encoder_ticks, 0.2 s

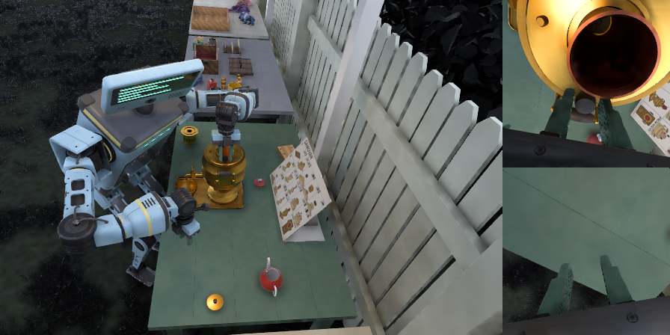R joints 122 47 -94 114 -91 86 -9, 469 -202 152, 0 0 -100, 97 -22 0, 34. L joints 124 42 -71 124 99 -98 33, 419 138 289, 11 -13 -99, 77 64 0, 30. Torso joints 348. Base. Camera 942 -732 1155, -31 68 -67, 87 49 9
3436,2578,973,3347,1011,3032,1940,34,3458,2528,1243,3462,3169,936,2426,30,348,0,0,2048

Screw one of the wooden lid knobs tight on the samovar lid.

3434,2577,972,3346,1009,3030,1941,34,3510,2474,1173,3396,3224,887,2424,30,350,0,0,2048
